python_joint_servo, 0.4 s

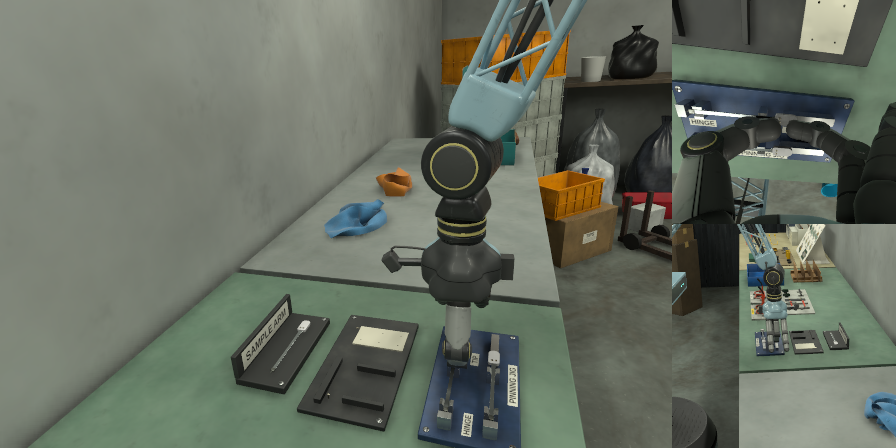R joints 14 37 6 118 -9 25 78, 619 -88 34, 0 0 -100, 20 -98 0, 5, tips 0 -15 157, 30 122 159, 0 13 160, -30 122 159. Torso joints 476. Camera 494 440 440, 47 -81 -36, -88 -48 -8
arm.servo_j([0.240, 0.642, 0.104, 2.068, -0.158, 0.438, 1.353])
arm.gripper.move(0.005)
arm.move_thumb(0.000, -0.015, 0.157)
arm.move_index(0.030, 0.122, 0.159)
arm.move_middle(0.000, 0.013, 0.160)
arm.move_ring(-0.030, 0.122, 0.159)
torso.move(0.476)

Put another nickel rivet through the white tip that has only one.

arm.servo_j([0.244, 0.625, 0.110, 2.074, -0.158, 0.449, 1.355])
arm.move_thumb(0.000, -0.016, 0.157)
arm.move_index(0.030, 0.126, 0.156)
arm.move_ring(-0.030, 0.126, 0.156)
